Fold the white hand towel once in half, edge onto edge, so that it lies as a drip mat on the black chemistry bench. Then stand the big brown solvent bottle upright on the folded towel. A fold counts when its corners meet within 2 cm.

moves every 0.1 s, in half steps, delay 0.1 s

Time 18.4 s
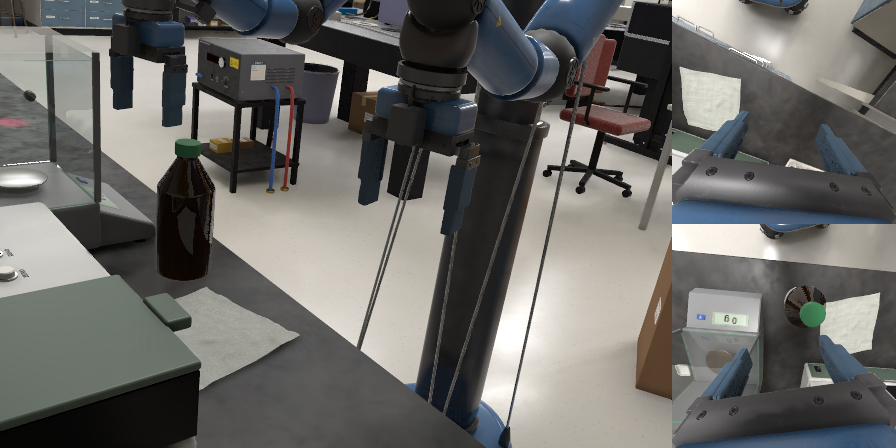C522 R440563489500600500581500442094e484529551 L528565426500600500581500442094e572529488

hold
R505498495500494502500 L492498500500504502500
R512496488499486508500 L480496500497512504500
R518496481496478511500 L467494500497520507500
R522494478495472513460 L457494500496524509476
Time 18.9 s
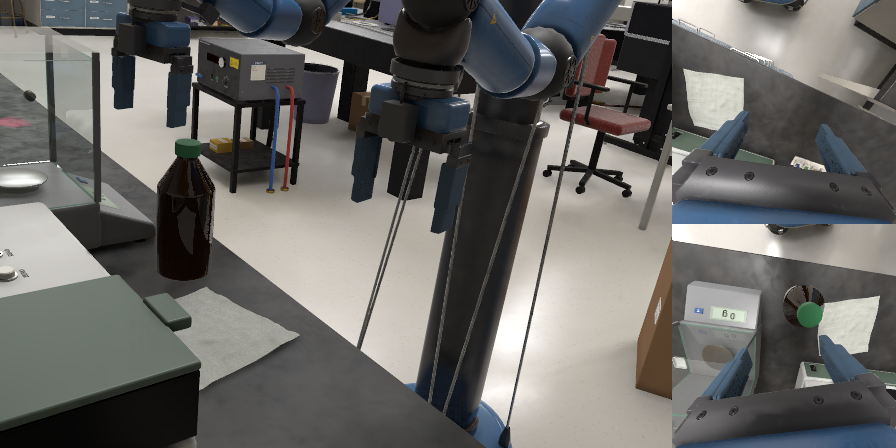C522 R441563487496600499585503448094e485529550 L524565426498600499578501437094e571529488

R527492475495470515460 L451492501494526511500
R528492473495470515460 L449492503494526511500
R529494473497468514460 L448492505494526509500
R531494475497468514470 L448492505494526509500
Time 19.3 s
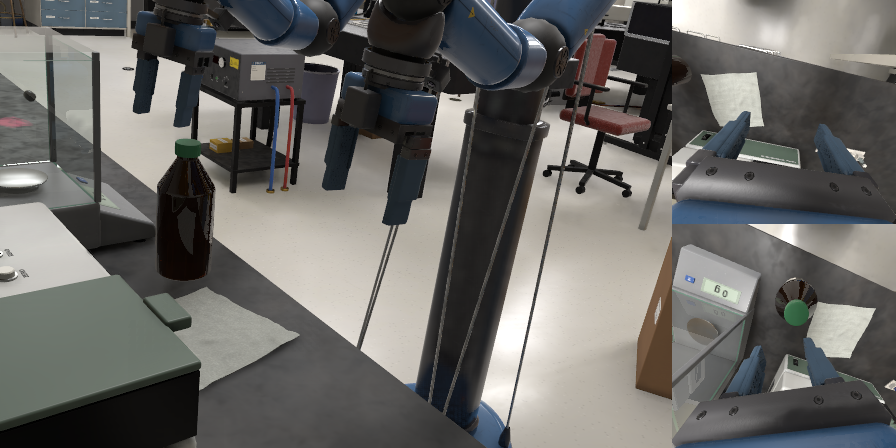C522 R447561481486599493594511469054e491533549 L514563426490599496564504423082e568526489

R533494478497470514500 L448492507496528511500
R535492478497470514500 L450492509496528511500
R537492478499468514500 L451492511494526511500
R538494481499468514500 L450492515494526511500
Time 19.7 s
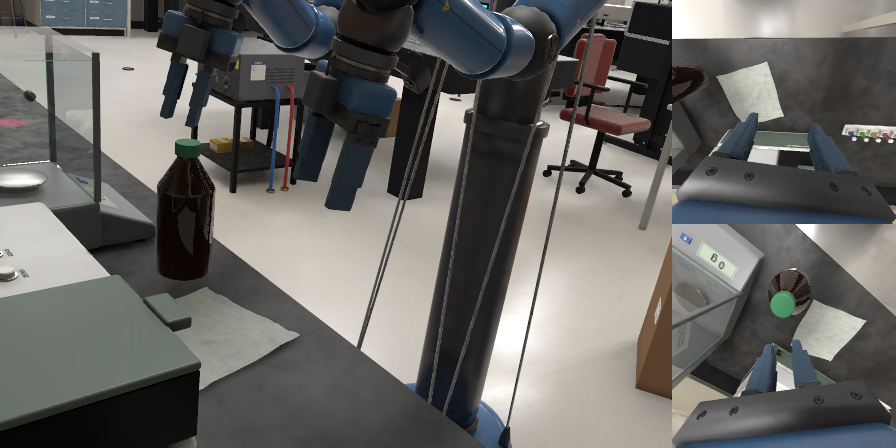C522 R455560475478597487597521492024e498536549 L502562428481598496545505411070e564523489

R540492483500470512500 L450492515496526511500
R542492483502468513500 L450492517496526511500
R543494486504468511500 L450492519496528511500
R545494488504468511500 L450492519496528511500
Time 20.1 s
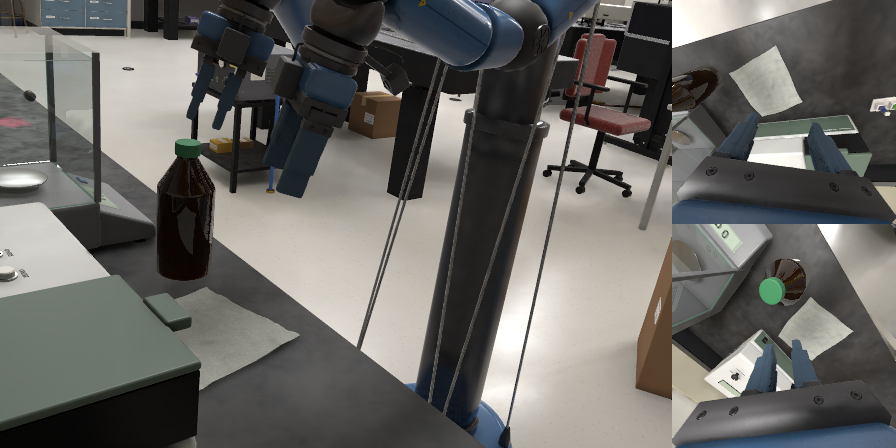C522 R464559471472594482594531517024e504539549 L490560431472596497526504403070e561520490

R547492490502468511500 L451492521496526511500
R548492493504468511500 L451492525496526511500
R550492495506468509500 L452490528496526511500
R552492495504468509500 L454490526496526511500
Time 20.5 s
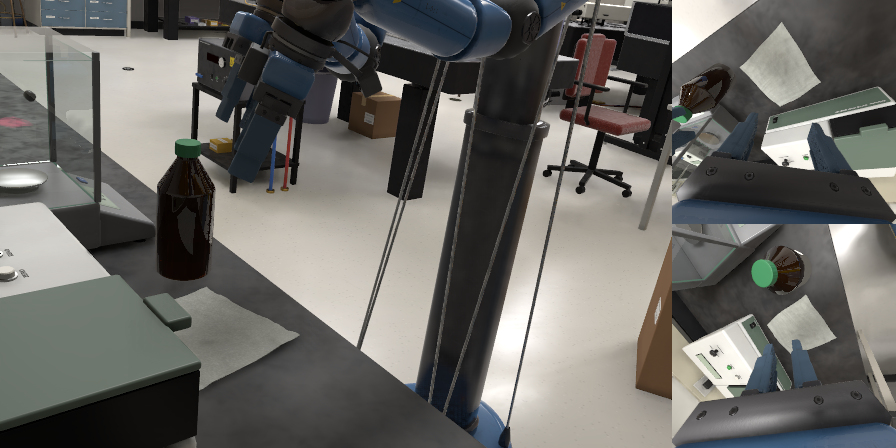C522 R474557469469592478584538540024e510541550 L479559436464593501505503400070e557517491

R545494496504472509500 L461494525496524509500
R537496497505476507500 L468494520499520508500
R525496499503484505500 L479496512499512506500
R510498500
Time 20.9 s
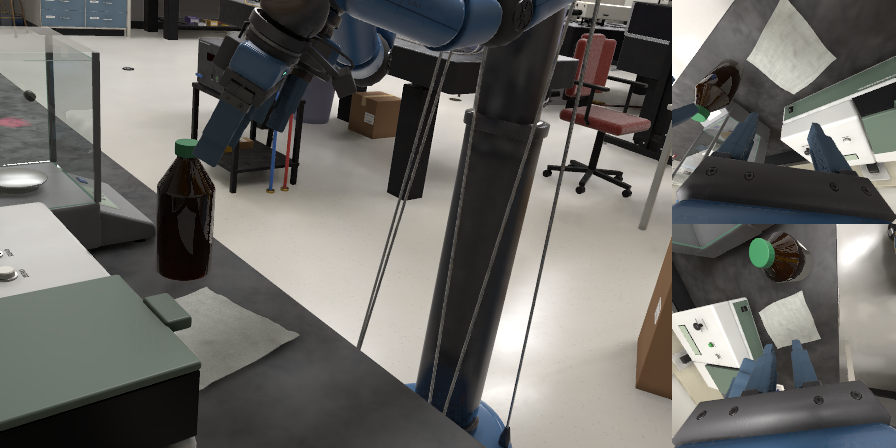C522 R483556469469591474571540557024e515543551 L471557441458591506488500401070e554513492

R502500500500498500500
hold
hold
R500502500 L500502500
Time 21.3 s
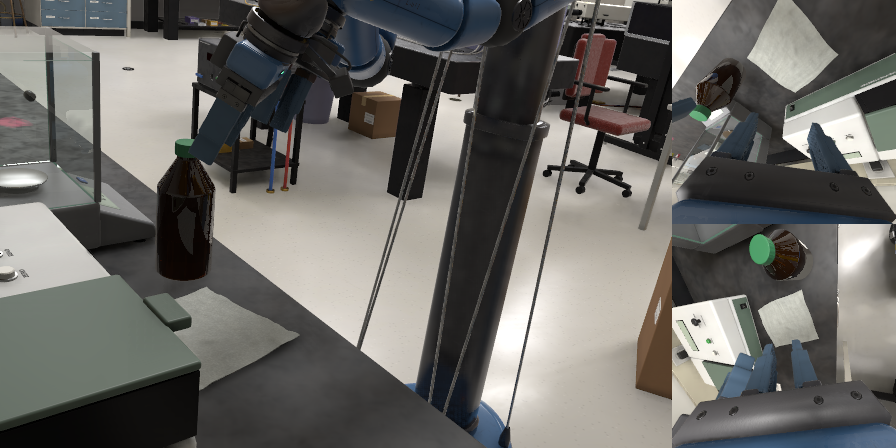C522 R484556469469591474570541559024e516544551 L471557441458591506487500401070e554513492

R500510500e500510500 L500510500e500508500
R500520500e500522500 L502520500e500522500
R500530500e500532498 L502530500e500532500
R500538500e500538500 L500538500e500536500
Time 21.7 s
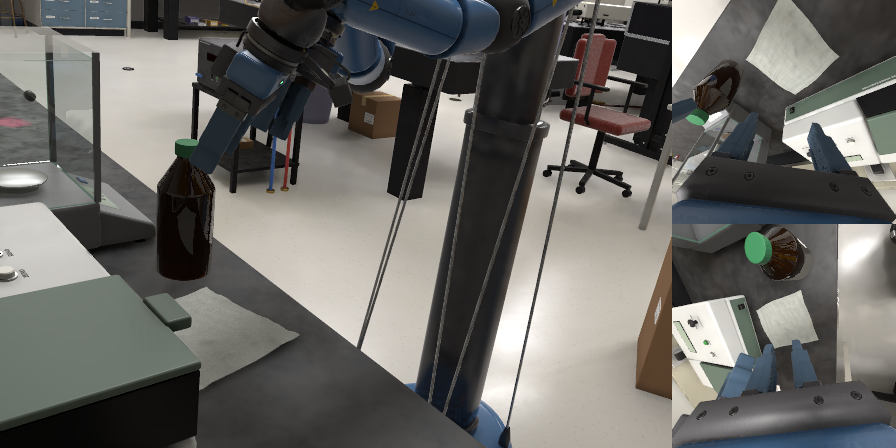C522 R484559469469591474570541558024e516546551 L471561441458591506487500401070e554516492

R500546500e500542502 L500546500e500538500
R500544500e500542502 L500544500e500538500
R500542502e500542502 L500542502e500540500
R502540502e500540500 L500538502e500540500
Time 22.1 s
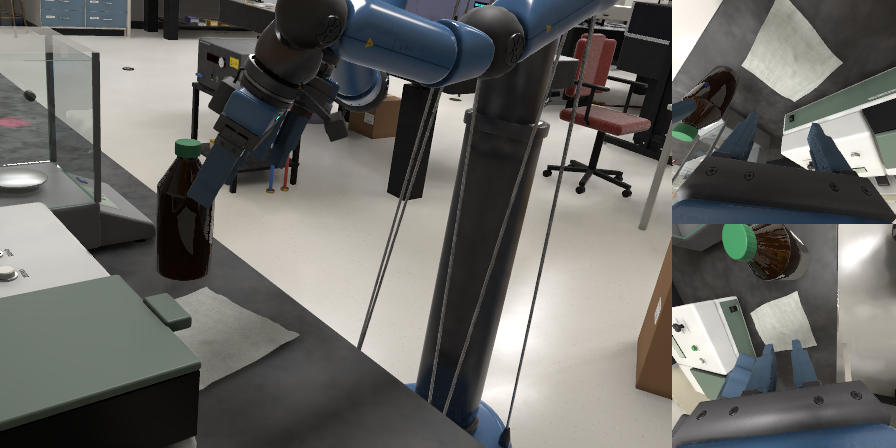C522 R484569468469591474570541558024e516555551 L471571441458591506487500401070e554524492

R502540502e500540500 L502538502e500538500
R500536500e500538500 L502536500e500536500
R500534500e500536498 L500536500e500536500
R500534500e500538498 L500534500e498536500
